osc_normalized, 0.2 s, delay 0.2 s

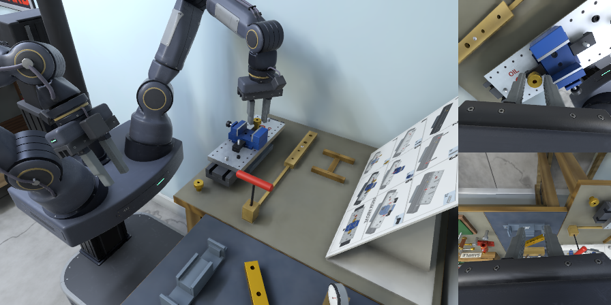R 315 -172 160, 49 5 -87, -11 99 0, 30. L 405 241 107, 0 0 -100, -65 -76 0, 30. Base. Camera 729 -432 547, -42 68 -60, 84 54 2

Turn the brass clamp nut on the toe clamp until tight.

[0.000, 0.000, 0.000, 0.000, 0.000, 0.000, 0.45, 0.002, -0.002, 0.003, -0.001, 0.002, 0.669, 0.46, 0.000, 0.000, 0.000]
